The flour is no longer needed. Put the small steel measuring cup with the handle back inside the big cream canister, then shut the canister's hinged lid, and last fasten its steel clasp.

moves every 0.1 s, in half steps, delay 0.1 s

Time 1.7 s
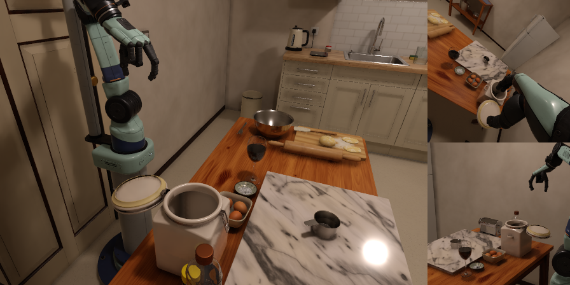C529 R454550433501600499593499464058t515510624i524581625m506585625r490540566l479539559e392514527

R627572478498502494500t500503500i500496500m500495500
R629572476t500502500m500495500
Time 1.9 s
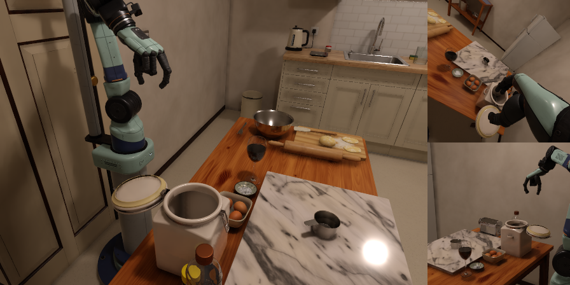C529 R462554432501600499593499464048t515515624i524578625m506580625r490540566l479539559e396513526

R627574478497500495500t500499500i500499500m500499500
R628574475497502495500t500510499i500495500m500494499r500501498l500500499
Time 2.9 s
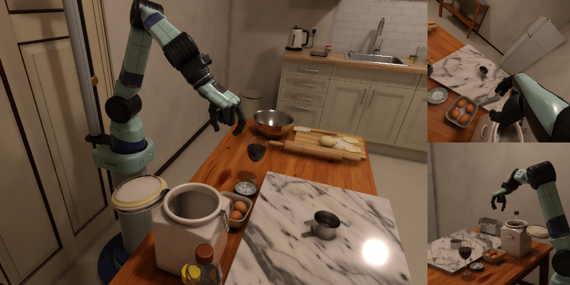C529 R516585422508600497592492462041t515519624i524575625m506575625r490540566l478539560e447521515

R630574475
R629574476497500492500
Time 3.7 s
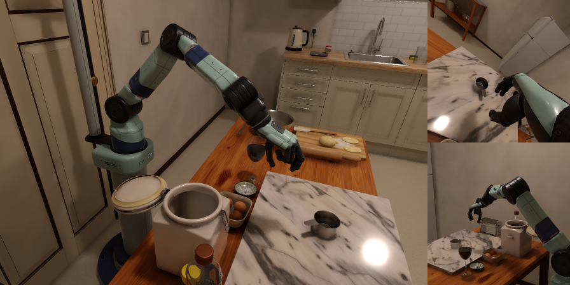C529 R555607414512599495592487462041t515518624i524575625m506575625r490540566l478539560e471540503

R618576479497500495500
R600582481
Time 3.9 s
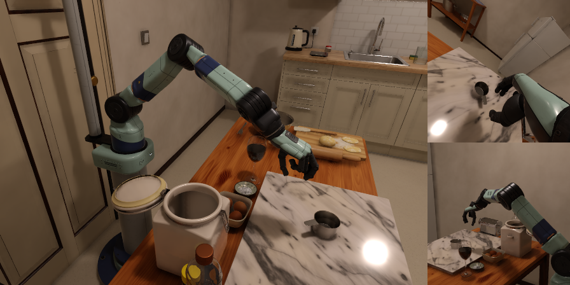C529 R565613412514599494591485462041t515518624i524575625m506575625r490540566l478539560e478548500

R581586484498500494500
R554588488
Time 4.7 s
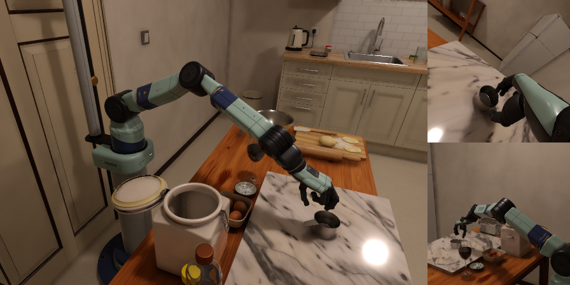C529 R581636409516598493591482462041t515518624i524575625m506575625r490540566l478539560e487567490

hold
hold
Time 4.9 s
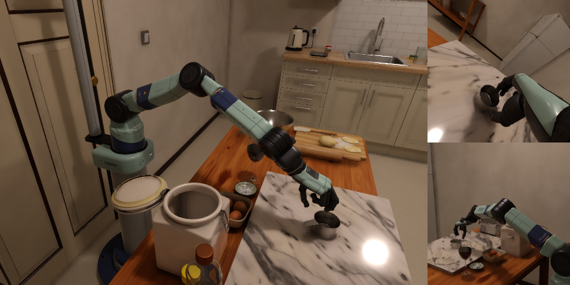C529 R582637409516598493591482462041t515518624i524575625m506575625r490540566l478539560e487567490

R501502502t500501500i500499500
R501506502t500505500i500495500m500496500
R501512502
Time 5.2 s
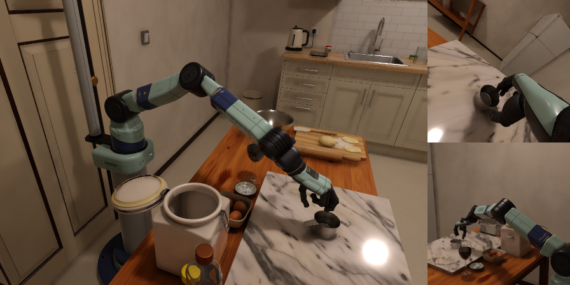C529 R582637409516598493591482462041t515518624i524575625m506575625r490540566l478539560e487567490

R499524503i500495500m500496500e508512504
R501534504t500503500i500495500m500496500
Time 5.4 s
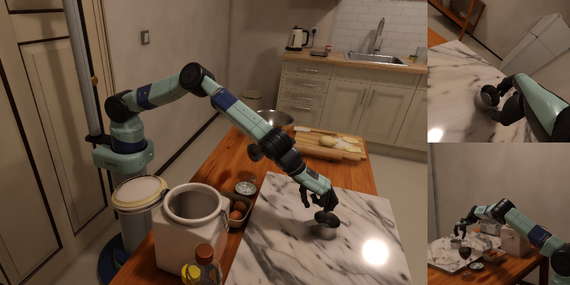C529 R582638409517598493591482462033t515523624i524571625m506572625r490540566l478539560e487568490

R502544506t500503500i500495500m500496500
R503548505500498500500i500495500m500496500
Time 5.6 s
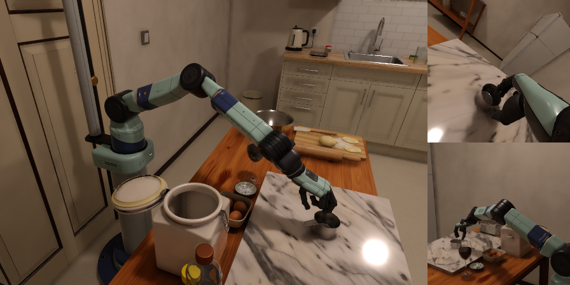C529 R582640409516598493591482462031t515523624i524569625m506570625r490540566l478539560e488569491

R504548502t500503500i500495500m500496500
R502546499t500503500i500495500m500496500
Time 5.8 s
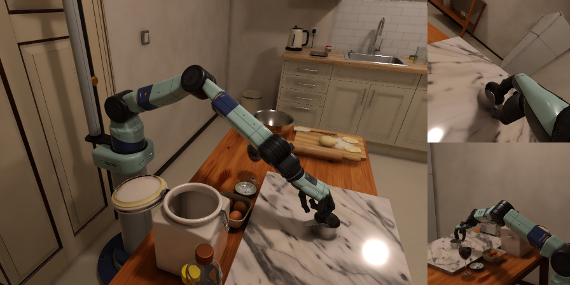C529 R582644410516598493591482462026t515525624i524566625m506568625r490540566l478539560e489570490

R502538499t500503500i500495500m500496500
R502528499t500504500i500495500m500496500
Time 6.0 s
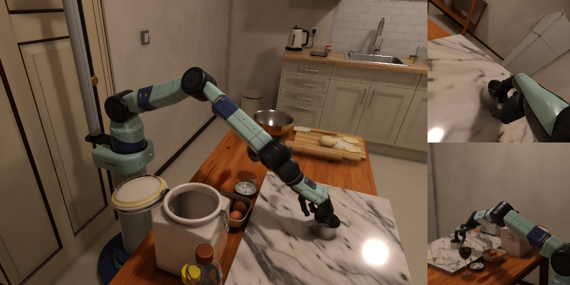C529 R582649410516598493591482462021t515527624i524562625m506565625r490540566l478539560e489573489

Rt500504500i500495500m500496500
Rt500504500i500495500m500496500
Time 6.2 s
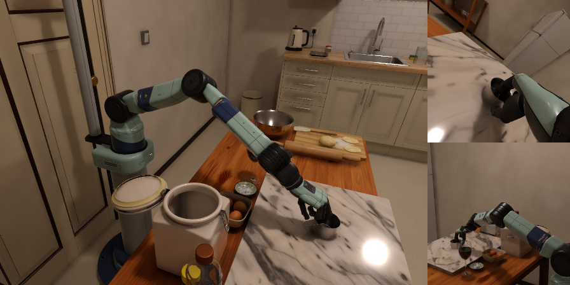C529 R582651410516598494591482463018t515528624i524560625m506563625r490540566l478539560e489573489

R500502500t500504500i500494500m500496500
Rt500504500i500494500m500496500
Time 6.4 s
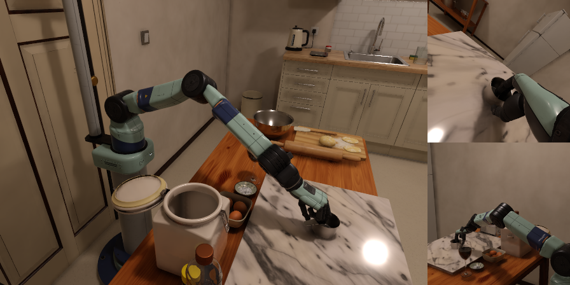C529 R582651410517598493591482463012t515531624i524557626m506560625r490540566l478539560e489573489

Rt499504500m500496500
Rt499504500i500497499m500496500
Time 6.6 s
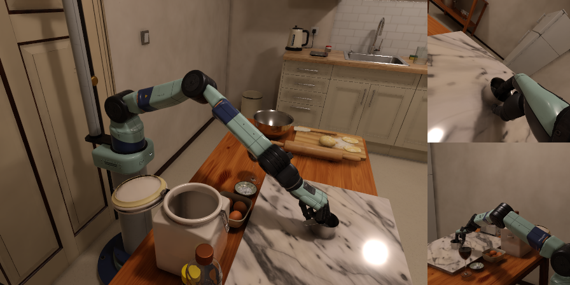C529 R582652410517598493591482463006t516534624i524553626m506557625r490540566l478539560e489573489

Rt500504500m500496500
Rt500499500m500496500
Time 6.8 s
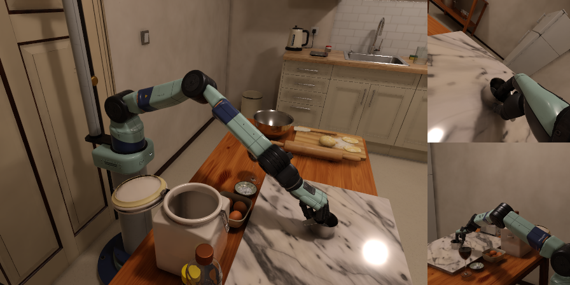C529 R582652410517598493591482463003t515535624i524552626m506556625r490540566l478539560e489573489

Rt500501500m501500500
Rt502516494i498492497m500494496r500500498l501500498
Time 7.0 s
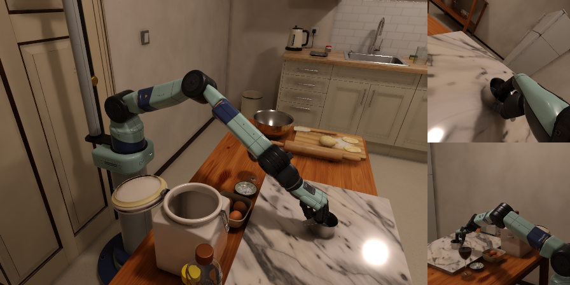C529 R582652410517598493591482463002t515535625i524551625m506554626r490540566l478539560e489573489

Rt504531486i496486494m499488493r500500497
Rt505538479i494481491m498483490l501500497
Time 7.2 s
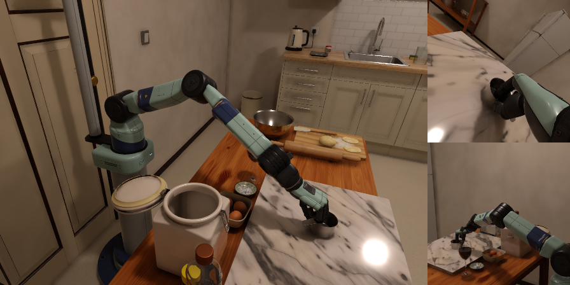C529 R582652410517598493591482463000t515537624i524551625m506553625r490540565l479539559e489573489

Rt505536480r500500497l501500497
Rm499483490r500500497
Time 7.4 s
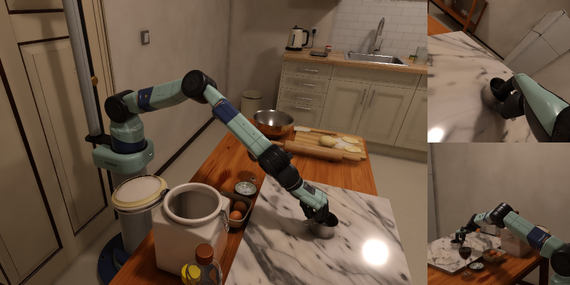C529 R582652410517598493591482463000t515538623i524550625m506553624r490540564l479539557e489573489

R500496500l501501498
R500490500i494482490r500500497l500500498
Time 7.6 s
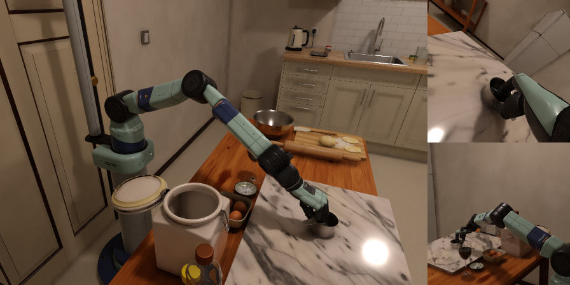C529 R582652410517598493591482463000t515539623i524550625m506553624r490540562l479539556e489573489

R496474501
R493456500r500501497l500500498
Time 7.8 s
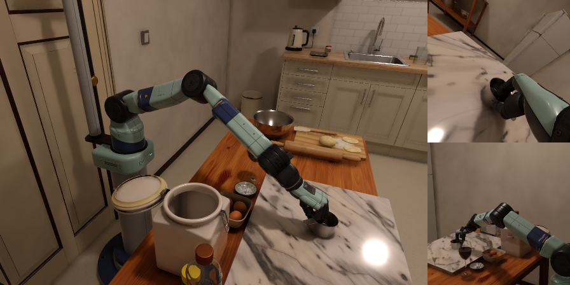C529 R582651410517598494591482463000t515538623i524550625m505553624r490540561l479540555e489573489

R483438499499500503500
R468424495499500506500
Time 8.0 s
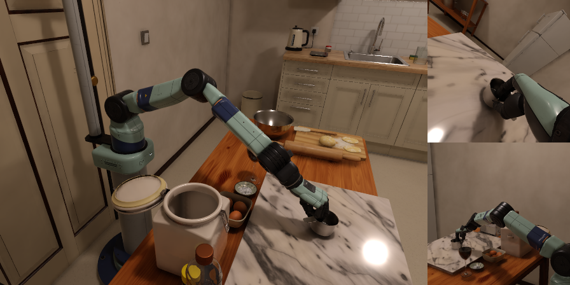C529 R582649410517598494591482463000t514539623i523550625m505553624r490540559l479540554e489572489

R446418491500502507500i495481490r500501498l500501498
R425412485499502510500e471432522
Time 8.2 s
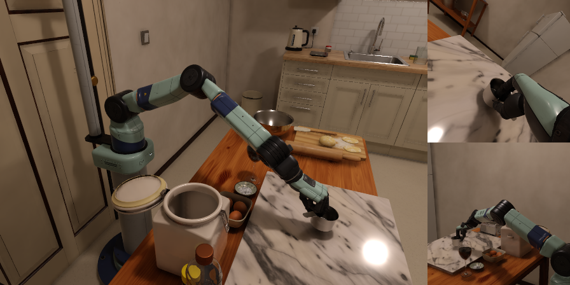C529 R579641409515599493591483463000t514539623i523550625m505553624r490541558l479540553e487566491

R407414480499502510500e467428522
R398414477499500513500r499501499l500501499
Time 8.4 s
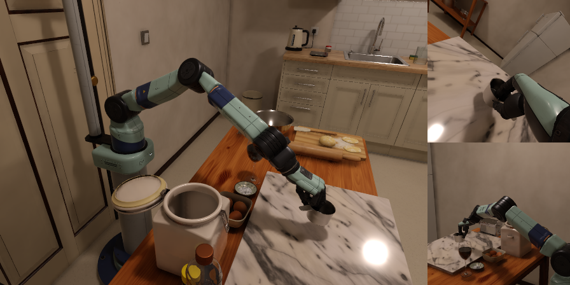C529 R573634408513599493591486462000t514539623i523550625m505553624r490542557l478541551e484560493

R394416475499500513500
R391416474500500514500
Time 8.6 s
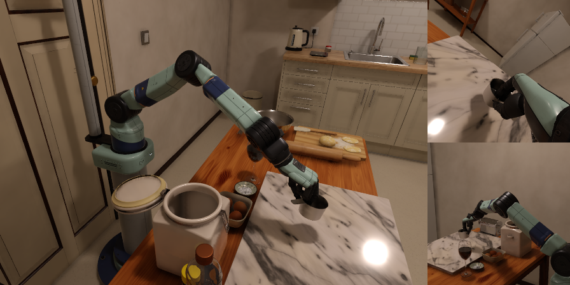C529 R567629407510599493592488462000t514539623i523550625m505553624r490542557l478541551e482557494

R388416474500502514500
R388418474498502516500
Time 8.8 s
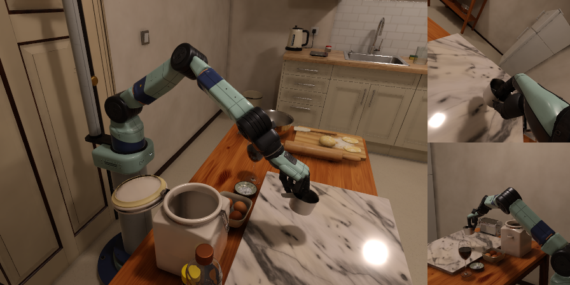C529 R558623405507599492592491462000t514539623i523550625m505553624r490542556l478542551e479551495

R388418474498502516500
R388422474498500516500e462456511
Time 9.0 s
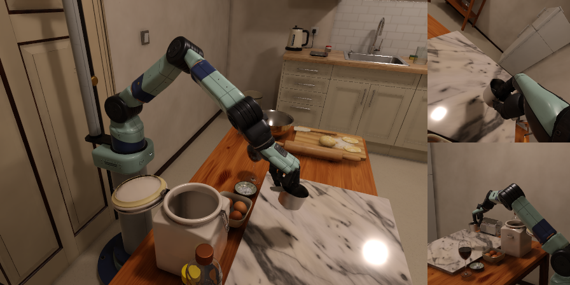C529 R549616403503600492592494461000t514539623i523550625m505553624r489542556l478542551e475546496

R386424473501500516500
R384428474499500517500
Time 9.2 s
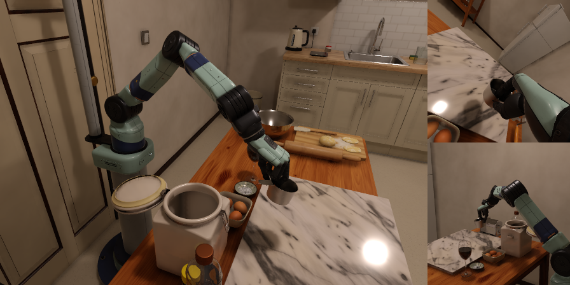C529 R537608400498600491592499461000t514539623i523550625m505553624r489542556l478542551e470541497

R381432474501502519500
R380436472501502519500
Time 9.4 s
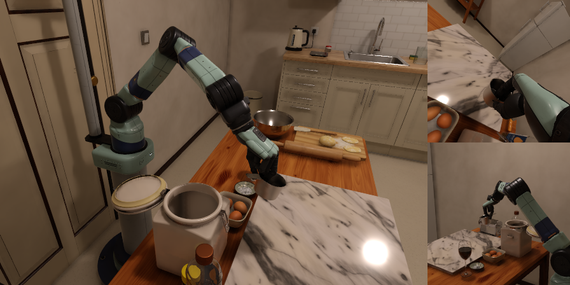C529 R530604398494599492592502461000t514539623i523550625m505553624r489542556l478542551e469539497

R379446470501502519500
R380458472499502520500e475482495
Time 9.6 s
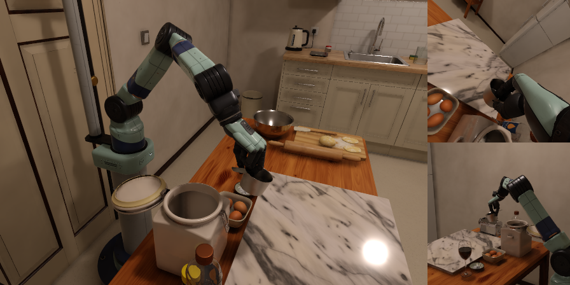C529 R520598396489599491592506460000t514539623i523550625m505553624r489542556l478542551e465537497

R383474473500502522500
R386492473500500524500
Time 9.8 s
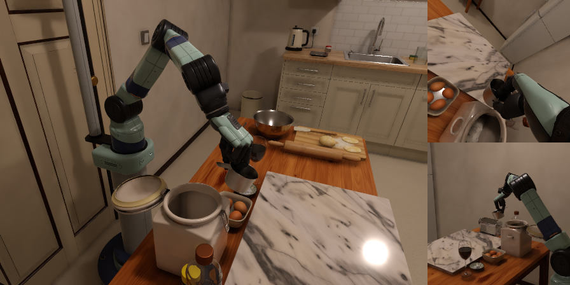C529 R508594393483598491591512460000t514539623i523550625m505553624r489542556l478542551e462534497

R394504475501500523500
R406514479500500522500
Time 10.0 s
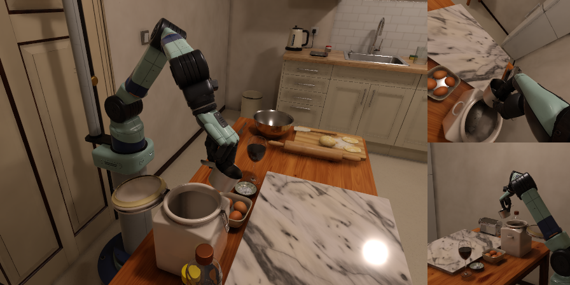C529 R501593392478597491590517460000t514539623i523550625m505553624r489542556l478542551e461534496

R423514482499502517500
R446512488500502514500
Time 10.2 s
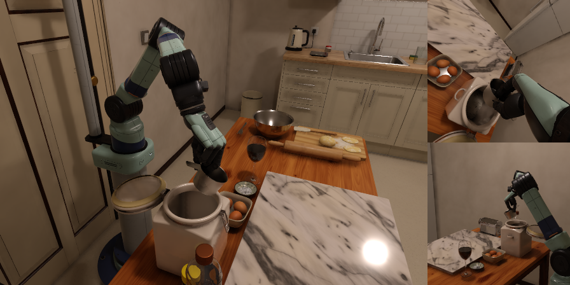C529 R492594390472596491589522460000t514539623i523550625m505553624r489542556l478542551e460533495

R466508492t505535481m500484490r500501500
R482506495
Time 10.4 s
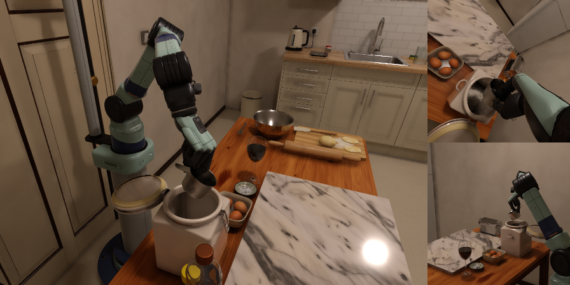C529 R487595389468594491588526459000t514539623i523550625m505553624r489542556l478542551e460533495

hold
R497502499
